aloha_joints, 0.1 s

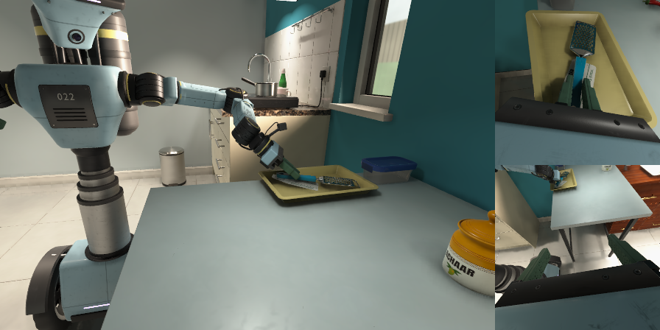R joints 53 27 -27 114 -87 85 -26, 412 -40 229, 4 85 -53, 99 2 10, 110. L joints 115 106 -129 111 -155 74 91, 317 692 38, 28 73 -62, 93 -36 -1, 18. Torso joints 129. Camera 1000 380 328, -92 21 -34, 21 98 2
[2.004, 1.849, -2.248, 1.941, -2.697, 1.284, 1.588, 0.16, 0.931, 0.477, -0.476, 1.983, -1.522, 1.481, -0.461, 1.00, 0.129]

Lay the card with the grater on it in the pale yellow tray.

[1.914, 1.829, -2.239, 1.947, -2.760, 1.255, 1.682, 0.00, 0.930, 0.477, -0.476, 1.982, -1.522, 1.481, -0.462, 1.00, 0.129]
